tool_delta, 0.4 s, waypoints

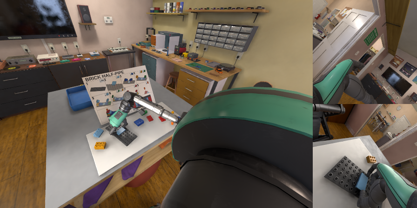R -195 537 419, -10 99 10, -62 1 -79, 26, tips 16 19 107, 16 76 108, 6 45 63, -10 42 56, -22 42 51. L -484 129 -273, -31 2 95, 93 22 30, 96, tips 15 12 123, 21 -106 124, 4 -106 125, -13 -107 122, -28 -104 102. Base. Head -51 36. Camera 555, 2 62 79, 100 -4 0

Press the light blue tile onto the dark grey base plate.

R502499502500500500485t500507498i501492498m500500500r500500500l500500500 L500500500 B500500500
